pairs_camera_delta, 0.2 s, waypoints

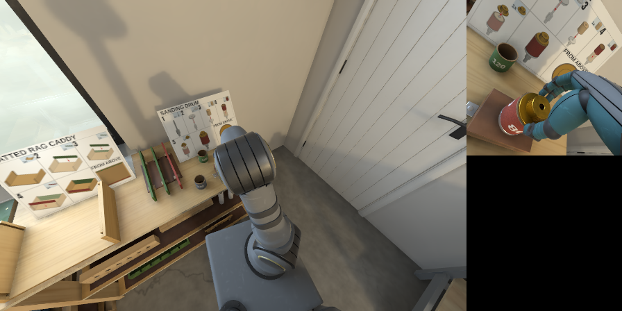R -36 -5 776, 1 65 76, -29 -72 63, 47, tips 12 10 104, 20 69 105, 5 69 106. Base. Camera 726, 0 -64 -77

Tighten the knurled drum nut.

position x=-3 y=-5 z=-4 rotation rx=+1.0 ry=-15.7 rz=-18.1 grip=-1 thumb thumb_x=+0 thumb_y=+0 thumb_z=+0 index index_x=+0 index_y=+0 index_z=+0 middle middle_x=+1 middle_y=-1 middle_z=+0 | base forward=+0 left=+0 turn_left=+0.0
